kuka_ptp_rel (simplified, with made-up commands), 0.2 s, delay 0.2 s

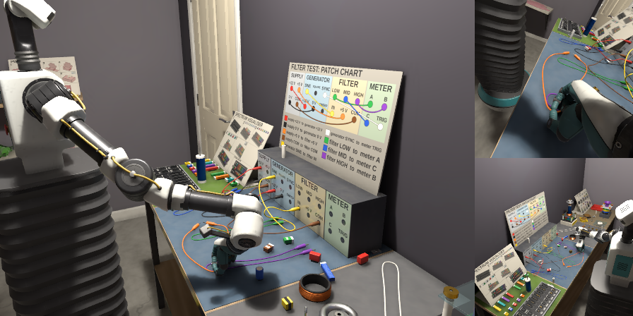R joints 29 46 38 72 -104 -98, 310 -522 1, -29 11 -95, 35 94 0, 0, tips 18 37 106, 20 50 107, 7 43 68, -10 41 60, -21 41 55. Torso joints 446. Base. Camera -104 -1295 637, 52 80 -32, 83 -55 -3

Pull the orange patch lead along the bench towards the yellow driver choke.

GRIP(9.9)
SET_thumb({thumb_x 0.0, thumb_y -2.6, thumb_z 0.3})
SET_index({index_x -0.6, index_y 4.8, index_z 0.3})
SET_middle({middle_x 0.4, middle_y 0.0, middle_z 1.5})
